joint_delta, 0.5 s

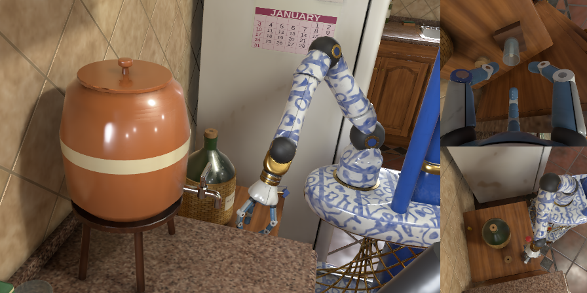R joints -11 32 41 121 -57 23 -10, 389 342 141, 23 25 -94, -29 94 18, 58, tips 0 -37 146, 32 19 146, -32 18 146. Torso joints 455. Base. Camera 343 1416 959, 13 -88 -47, -98 -18 8

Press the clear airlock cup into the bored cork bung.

R420537394504399436598501t500500500i500499499m500500500 B500500500
